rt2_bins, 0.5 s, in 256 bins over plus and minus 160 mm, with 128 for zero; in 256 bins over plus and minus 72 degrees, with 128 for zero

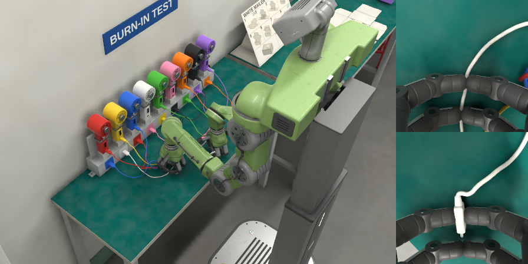R 350 -53 1, -3 -7 -100, 88 -47 0, 3, tips 18 -11 130, 18 8 130, -18 6 129, -18 -6 129. L 447 145 0, -1 3 -100, 97 23 0, 0, tips 18 10 131, 18 -3 131, -18 -7 131, -18 7 132. Base. Camera -345 1065 1531, 40 -55 -73, -79 -61 3

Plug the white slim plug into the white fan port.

0 128 128 130 128 128 128 255 128 128 128 128 128 128 128 128 128 128 128 128 128 128 131 128 128 128 255 128 128 128 128 128 128 128 128 128 128 128 128 128 128 128
